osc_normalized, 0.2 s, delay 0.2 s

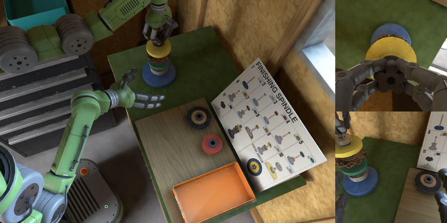R 539 -41 240, 87 6 -50, 7 -100 1, 126, tips 18 -74 147, 18 74 147, -18 74 147, -18 -74 147. L 704 108 254, -1 0 -100, -100 -8 1, 10, tips 19 13 145, 18 -13 145, -18 -22 147, -18 22 147. Base. Camera 283 -482 1073, 28 34 -90, 80 -60 2

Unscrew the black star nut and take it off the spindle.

[-0.001, -0.002, 0.001, 0.000, 0.000, 0.000, -1.00, 0.000, 0.000, 0.000, 0.000, 0.000, 0.000, 0.000, 0.000, 0.000, 0.000, 0.000, 0.000, -0.054, 0.119, -0.009, 0.007, -0.003, -0.128, 1.00, 0.000, 0.000, 0.000, 0.000, 0.000, 0.000, 0.000, 0.000, 0.000, 0.000, 0.000, 0.000, 0.000, 0.000, 0.000]
